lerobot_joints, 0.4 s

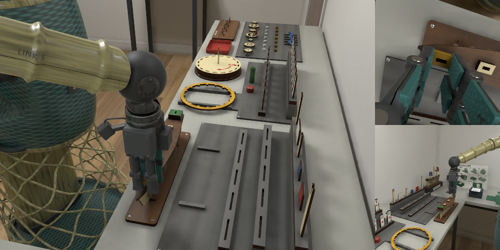R joints 141 42 40 121 -61 -66 38, 613 -206 101, -3 0 -100, -31 95 0, 21. Torso joints 486. Base. Camera 960 -615 591, -43 71 -56, 86 52 -1
{"j1.pos": 141.0, "j2.pos": 42.0, "j3.pos": 39.6, "j4.pos": 120.8, "j5.pos": -61.3, "j6.pos": -65.7, "j7.pos": 37.6, "grip.pos": 19, "t1.pos": 485.7, "forward.pos": 0.0, "left.pos": 0.0, "turn_left.pos": 0.0}

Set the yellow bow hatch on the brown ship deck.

{"j1.pos": 140.5, "j2.pos": 41.8, "j3.pos": 39.1, "j4.pos": 121.1, "j5.pos": -62.0, "j6.pos": -64.7, "j7.pos": 38.0, "grip.pos": 0, "t1.pos": 485.6, "forward.pos": 0.1, "left.pos": 0.0, "turn_left.pos": 0.0}
